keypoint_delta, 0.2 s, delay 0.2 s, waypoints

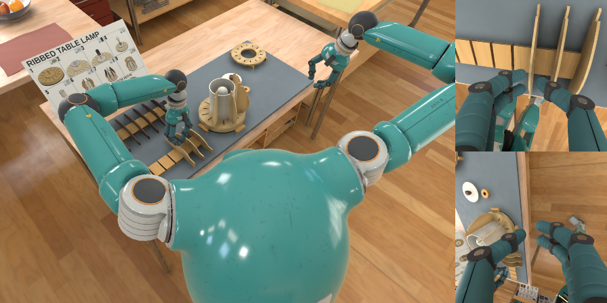R 311 657 778, -25 95 19, 68 31 -67, 13, tips 0 -16 146, 12 15 147, -12 15 147. L -153 849 667, -3 98 -19, 69 16 71, 13, tips 0 15 146, 12 -15 147, -12 -14 147. Base. Camera 953, 2 81 59, 100 -2 0

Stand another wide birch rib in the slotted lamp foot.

R501500500503502498496499504t500501500 L488509501501499493508501499t500499500i500500500m500501500 B500500500
